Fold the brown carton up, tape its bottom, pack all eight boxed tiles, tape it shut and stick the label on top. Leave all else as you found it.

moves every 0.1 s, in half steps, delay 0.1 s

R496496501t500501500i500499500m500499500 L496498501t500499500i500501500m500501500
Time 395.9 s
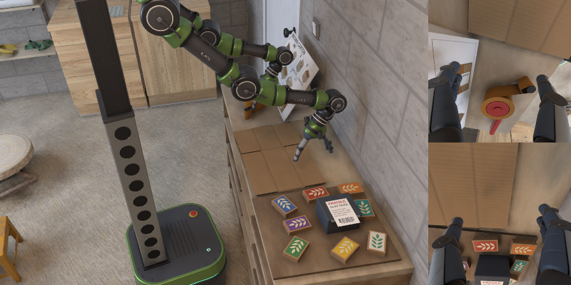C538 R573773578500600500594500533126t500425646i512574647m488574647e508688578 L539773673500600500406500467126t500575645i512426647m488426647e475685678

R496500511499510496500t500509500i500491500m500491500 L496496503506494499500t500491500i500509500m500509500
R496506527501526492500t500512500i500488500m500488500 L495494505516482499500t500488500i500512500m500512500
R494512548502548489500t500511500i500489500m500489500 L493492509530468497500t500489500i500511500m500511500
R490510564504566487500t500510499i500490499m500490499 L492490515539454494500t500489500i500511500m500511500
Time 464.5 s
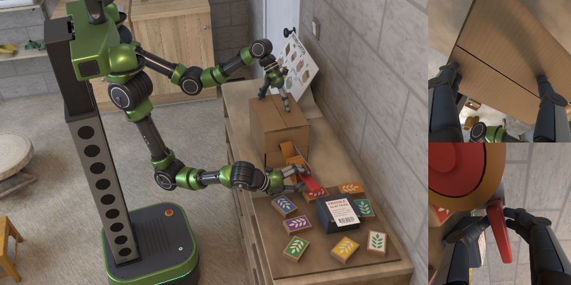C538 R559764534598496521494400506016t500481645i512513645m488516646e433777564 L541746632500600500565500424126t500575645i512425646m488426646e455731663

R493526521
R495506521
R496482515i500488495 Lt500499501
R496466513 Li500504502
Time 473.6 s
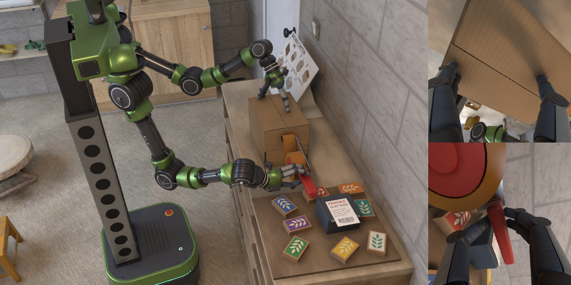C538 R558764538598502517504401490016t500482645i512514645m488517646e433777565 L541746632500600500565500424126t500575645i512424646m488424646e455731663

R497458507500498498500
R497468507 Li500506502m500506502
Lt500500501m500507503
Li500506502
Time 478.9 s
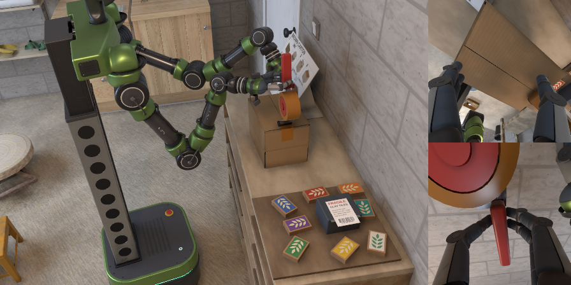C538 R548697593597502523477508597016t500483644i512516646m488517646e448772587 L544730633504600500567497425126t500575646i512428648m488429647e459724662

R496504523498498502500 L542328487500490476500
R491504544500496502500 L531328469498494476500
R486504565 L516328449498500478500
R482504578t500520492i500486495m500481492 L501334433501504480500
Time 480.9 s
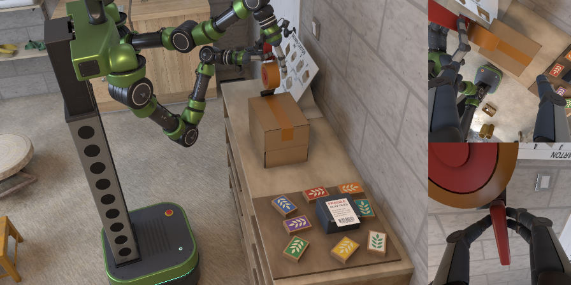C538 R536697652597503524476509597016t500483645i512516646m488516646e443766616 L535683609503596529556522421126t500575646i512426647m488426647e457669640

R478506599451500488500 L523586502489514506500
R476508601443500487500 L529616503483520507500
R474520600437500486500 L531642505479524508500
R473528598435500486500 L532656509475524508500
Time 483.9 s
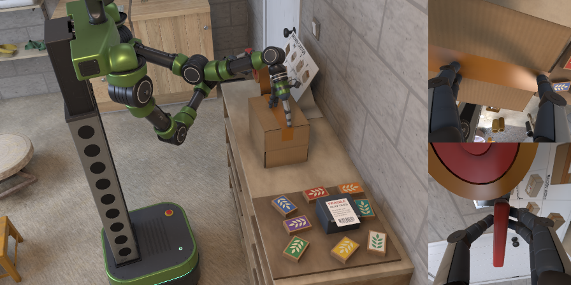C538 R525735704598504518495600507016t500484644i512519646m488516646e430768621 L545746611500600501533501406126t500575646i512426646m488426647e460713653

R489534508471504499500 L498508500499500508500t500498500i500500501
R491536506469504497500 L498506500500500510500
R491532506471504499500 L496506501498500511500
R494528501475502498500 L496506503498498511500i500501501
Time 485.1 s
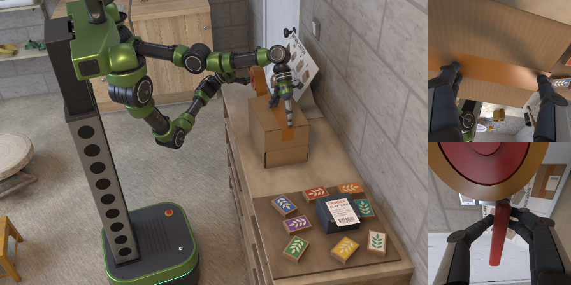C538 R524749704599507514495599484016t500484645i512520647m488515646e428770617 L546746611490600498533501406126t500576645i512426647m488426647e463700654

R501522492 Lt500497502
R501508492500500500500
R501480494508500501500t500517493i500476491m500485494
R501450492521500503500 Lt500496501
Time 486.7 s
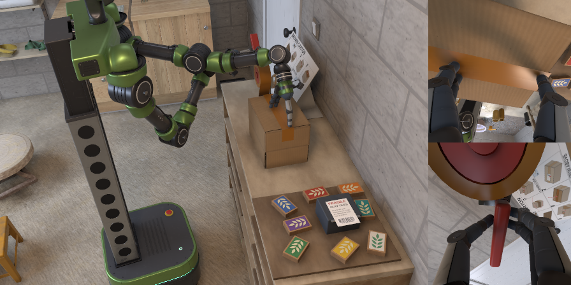C538 R528716682598508519482579558016t500484645i512520647m488515646e432769618 L546746611490600498533501406126t500575645i512426646m488426647e463700654

R507478454519502503500 Li500503502
R507480458517500503500
R505486471511500502500i500476489
R502492486
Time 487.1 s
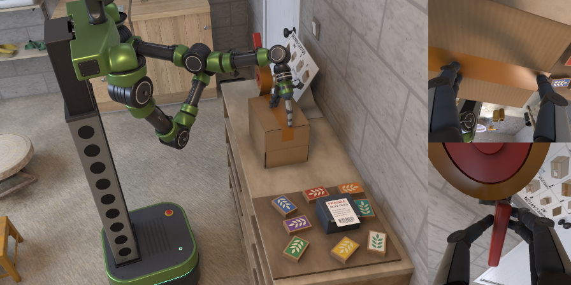C538 R530713675598508520480571568017t500484645i512521647m488515646e433770616 L546746611491600498533501406126t500575645i512426647m488426647e463700654

R494494513496500501500
R490494536494500499500 Li500503501
R486492551491500497500
R486494551491500497500
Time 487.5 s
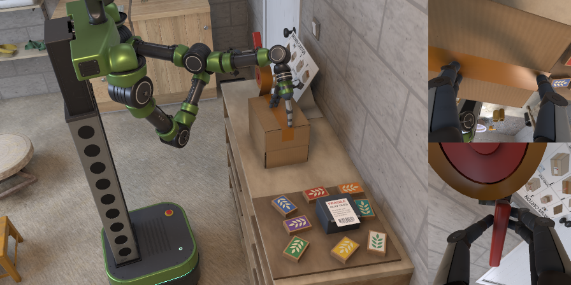C538 R529713678598508520480571568016t500484645i512520646m488515646e433769617 L546746611490600498533501406126t500575645i512426647m488426647e463700654

R490494536
R493496519 Lt500496502
hold
hold
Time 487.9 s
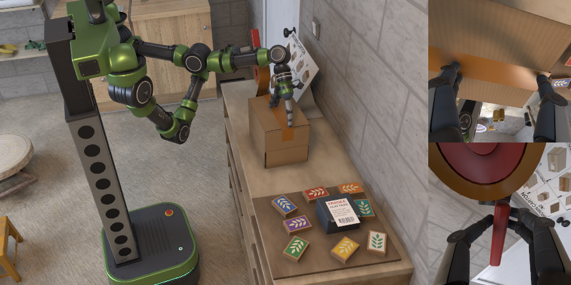C538 R528712683598508520481573566016t500484645i512520646m488515646e433767621 L546746611490600498533501406126t500575645i512426647m488426647e463700654

hold
hold
R494496523496500499500
R487496545494500499500 Li500504500
R478508552489500498500
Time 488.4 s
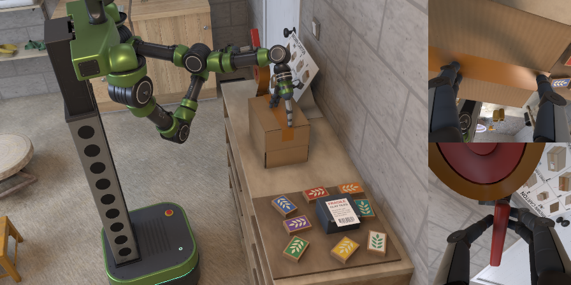C538 R527712685598508520481573566016t500484645i512520646m488515646e433767622 L546746611491600498533501406126t500575646i512426647m488426647e463700654

R469526544488500498500 L492508503
R456550538484500499500
R447564535481502497500 Li500503502
R458552525484502499500
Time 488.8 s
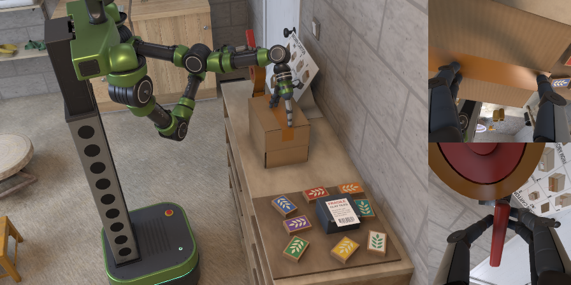C538 R522717693598509519482577560016t500484645i512520646m488515646e431766624 L546746611491600497533501406126t500575646i512426646m488426647e463701654

hold
R493508505
hold
R498498500m500486495 Lt500496501
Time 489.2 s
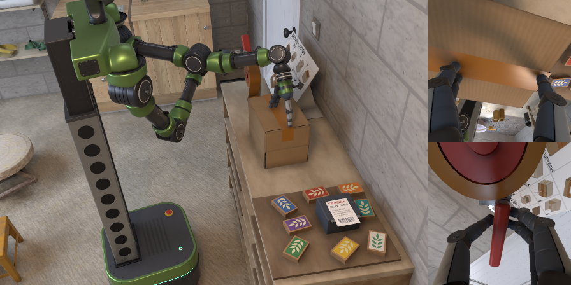C538 R518723695598509517482581556016t500484645i512520646m488515646e428767623 L546746611491600498533501406126t500575646i512426646m488426647e463701654

Li500503502
hold
hold
hold
R498498502
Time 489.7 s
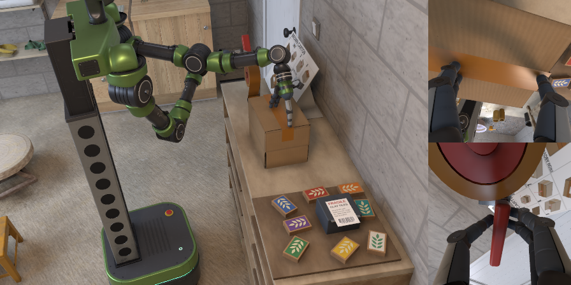C538 R518723695598509517482581557016t500484645i512520646m488515646e428767623 L546746611491600498533501406126t500575645i512426647m488426647e463700654

Lt500496502i500503501
hold
hold
hold
R499474496500500498500 L494480503
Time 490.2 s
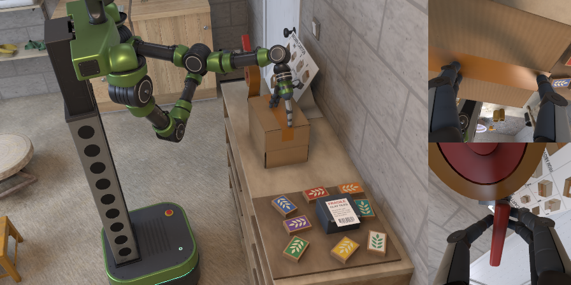C538 R518723696598509517482581557016t500484645i512520646m488515646e428767624 L546746611491600498533501406126t500575645i512426647m488426647e463700654

R501446494502500498500 L492448501
R506408487504500499500 L489402496502500500500i500502500
R509384480508500499500 L482364487506500499500t500501499i500499499
R518366465518500499500 L470342481510500498500t500503499i500497499
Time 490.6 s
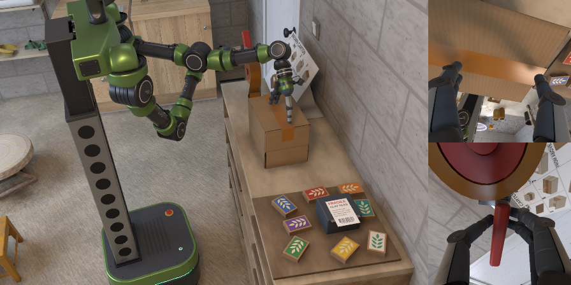C538 R519716695598509518482580558017t500484645i512520646m488515646e430765626 L546739611490599498533502406126t500572647i512429648m488426647e463698654

R532364446528500497500 L462330476512498498500
R547372417538500498500 L453328475512494496500
R553390394542500499500 L449326474509492494500
R551422366543500503500 L447328476509488492500
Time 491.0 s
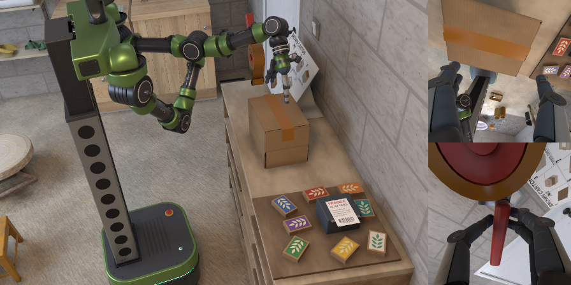C538 R524694687598506519483570569016t500484645i512520646m488515646e436760631 L541712607491600504534507406126t500575646i512426647m488426647e463683650

R544452349541500505500 L443328477506488489500
R536474336537500506500 L442332479506488487500
R533484332535500506500 L440340479504490485500
R533490332535502506500 L449366486502492488500
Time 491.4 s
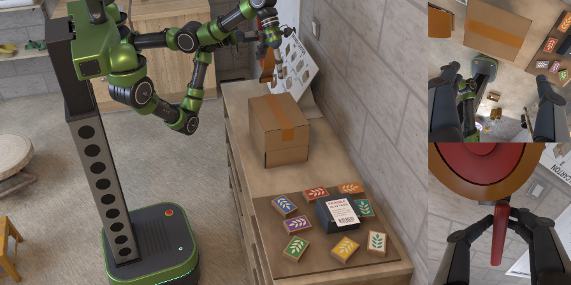C538 R533684663598503520481550585016t500484645i512519646m488515646e444760626 L533683603497600508541508409126t500575646i512426647m488426647e459671645

R533492332535502506500 L458398491500494490500
R534494334535502506500 L473440496501496494500
R533496332536500508500
R533504332540500508500 L492490501
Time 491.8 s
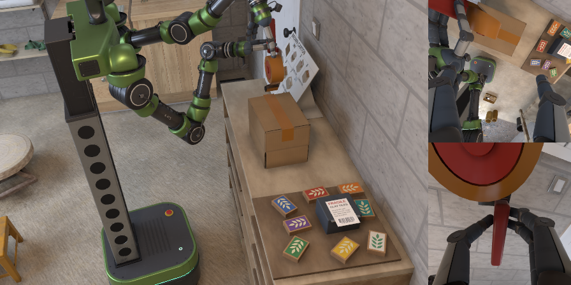C538 R539683634598503521479530593016t500484645i512519646m488515646e451763614 L526664601503600508545506411126t500575646i512426647m488426647e455661642

R531510333542500509500
R530518335546502509500
R530522337548502510500 L496502503
R530528337550502510500 L502520510500498502500
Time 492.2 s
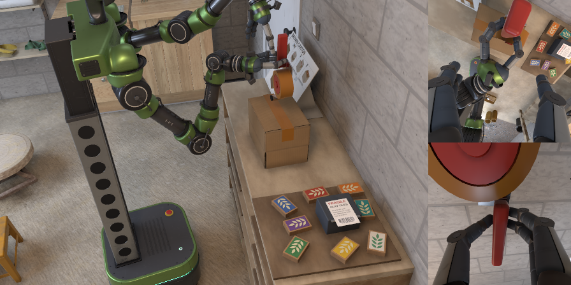C538 R546685605598502522478505597016t500483645i512519646m488515646e458764599 L526663601504600509545506411126t500575646i512426647m488426647e455660642

R532528337550500510500 L511544520501494504500
R532532337550500510500 L524580535501490506500
R532536337553500512500 L532608545501486508500
R531550345557502513500 L536630559499482508500
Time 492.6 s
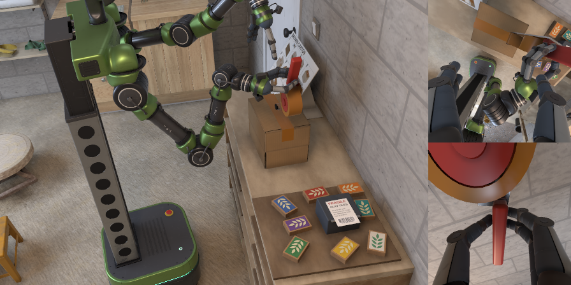C538 R552690577597502522479475594016t500483645i512517645m488515646e462765580 L528669603502600509547507412126t500575646i512426647m488426647e457666643

R529570353561502514500 L535642567497480509500
R524596372565502514500 L532648574495482505500
R518618390569504515500 L527648577494482503500
R515634406572504517500t500520491i500482492m500487495 L521648580494482499500
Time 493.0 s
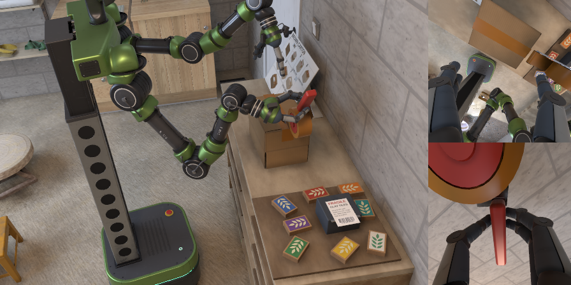C538 R558702552597501522482442580016t500482645i512515645m488515646e459766564 L535693613496600508556509418126t500575646i512426647m488426647e462688648

R511642419572504517500 L517648580491484495500
R508638438569502515500 L513646577491486493500
R505632457565502514500t500521491i500484493 L508638572491488493500
R502626477559502515500 L503626552495492495500
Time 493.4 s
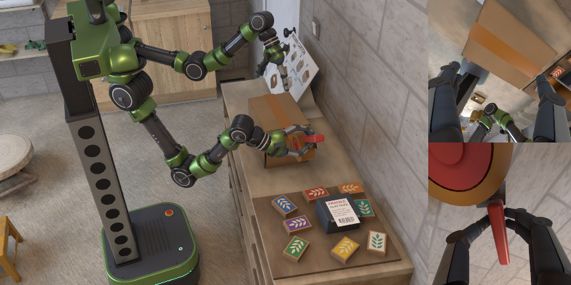C538 R560726537598501521490414550016t500481645i512514644m488515646e448771559 L539718626497600503564504423126t500575646i512426647m488426647e462713657

R499624492557500515500i500486494m500486495 L499614531497496496500
R496622501557500515500 L498592512
R495618505555500513500 L497574505
R495602505547500513500 L496556503
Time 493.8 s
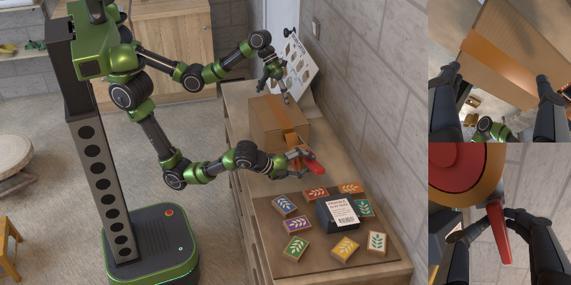C538 R561747534598502521498402518016t500481645i512513644m488516646e441774560 L540738633499600500567500425126t500575646i512426647m488426647e457728663

R495580507538500510500 L496546501
R497546507 L496528503
R497520505512500502500
hold
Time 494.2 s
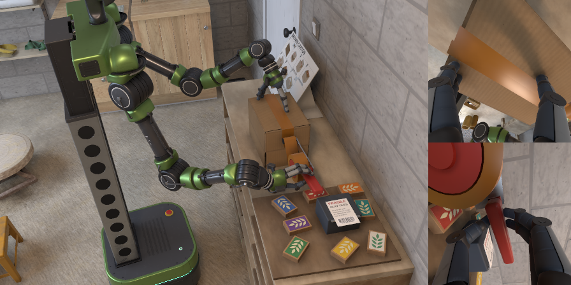C538 R561763535598502521503400495016t500481645i512513644m488516646e437776562 L540746633500600500567500425126t500575646i512425647m488426646e455733663

R498500500504500501500i500488495m500484494 Li500501500
Lm500500501
R498496502504500501500
R498496502
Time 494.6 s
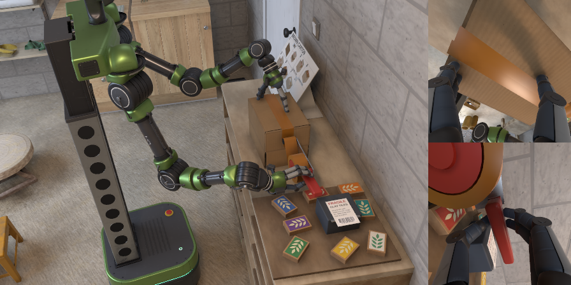C538 R561764535598502521504400493016t500481645i512513644m488516646e437776562 L540746633500600500567500425126t500575646i512425646m488426646e455733663

Lt500500499
R499506504504500501500 Lm500501500
R497524509505500503500 Li500502501
R496534513505498505500
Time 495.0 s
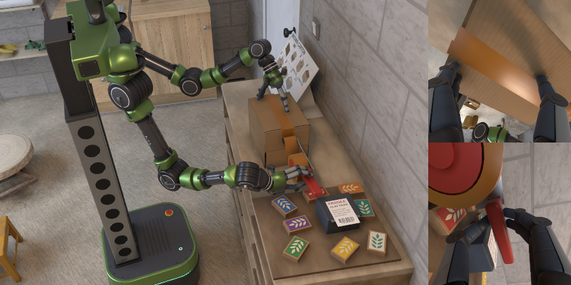C538 R561764535598502521504400492016t500481645i512513644m488516646e437776562 L540746633500600500567500425126t500575645i512425646m488426647e455732663

R494532515 Lm500501500
R494520515 Lt500500501
R495508517502500502500
R496500515t500522490i500489496m500484493 Lt500499501
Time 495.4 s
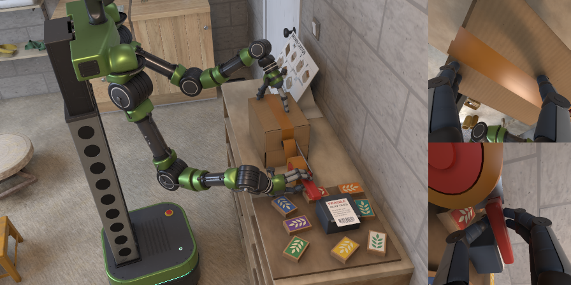C538 R560770537597504522506401491016t500481645i512513644m488516646e435776563 L540746633500600500567501425126t500576645i512425646m488426646e455732663

R496498513 Li500502501
R498490511
R497476509 Li500503501
R497460509
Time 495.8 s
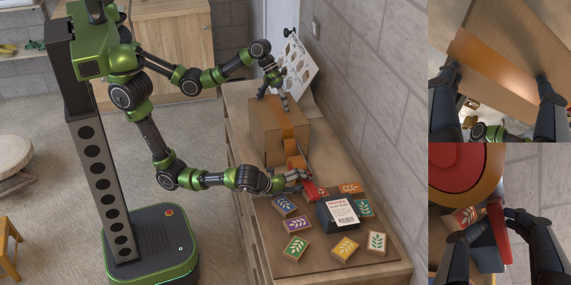C538 R560770538598504522507401491016t500481645i512513644m488516646e434777563 L540746633500600500567500425126t500575646i512425646m488425646e455733663

R497452509500498500500 Li500504501m500502501
R497450509
R497450507 Lm500503501
R497444507496498499500 Li500504502
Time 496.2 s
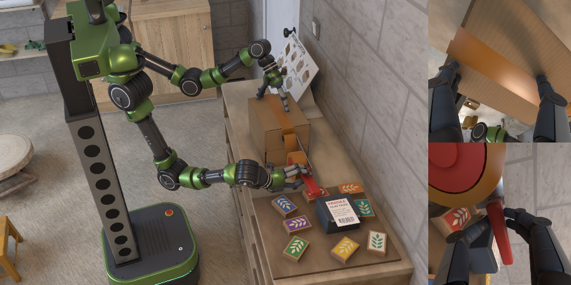C538 R560764538597505522507401491016t500481645i512513644m488516646e436776563 L540746633500600500567500426126t500575646i512425646m488425646e455733664

R498438502489500496500 Lt500501500i500505502
R500424500477500494500
R500402498464498490500 Li500505502m500504502
R498386502453498485500
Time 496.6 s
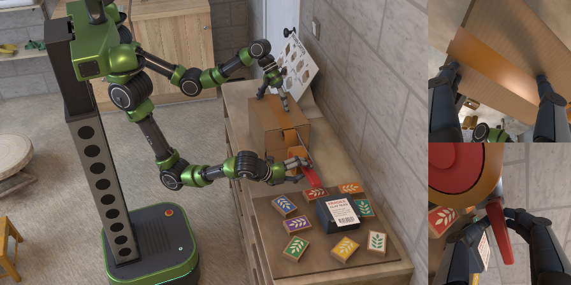C538 R560755538598504521505400498016t500481645i512513644m488516646e439775561 L540746633500600500567500426126t500575646i512425646m488425646e454733664

R496380511445498485500
R493382521441498483500
R491386530439498484500 Li500504502
R488390540438498482500
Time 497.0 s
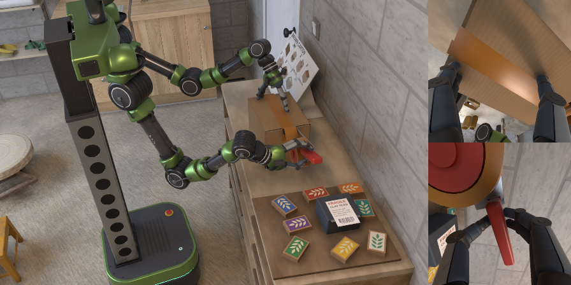C538 R560736539598503522497404529016t500481645i512513645m488516646e445772560 L540746633500600500567500426126t500576646i512426646m488426647e455733664

R486394551438498482500t500522490i500489496m500483493
R484400561438498482500
R483406568439498484500
R482414576439498484500
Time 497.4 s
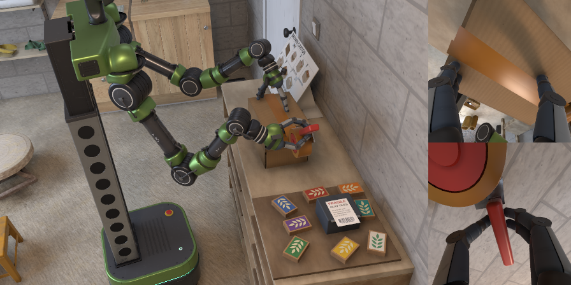C538 R558718547597502523487422562016t500482645i512514645m488516646e450770563 L540746633500600500567500426126t500575646i512426647m488426647e455733663

R481420582439498484500
R478428589439496484500 Lt500499500
R477436595439496484500
R475446595439496486500 Lt500500499
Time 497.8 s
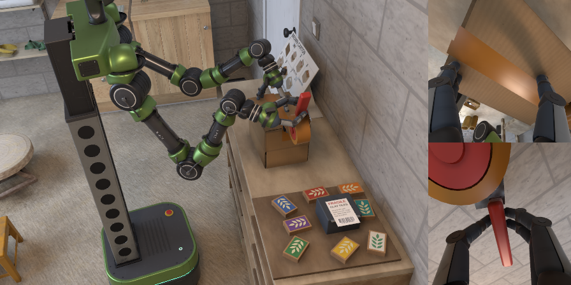C538 R555705560597502523480451585016t500482645i512515645m488516646e454769570 L540746633500600500567500426126t500575646i512426647m488426647e455733663

R477458593443498487500
R479468584451498488500 L496510499498500500500
R482478574462498490500
R482484566470498493500 Lm500504502
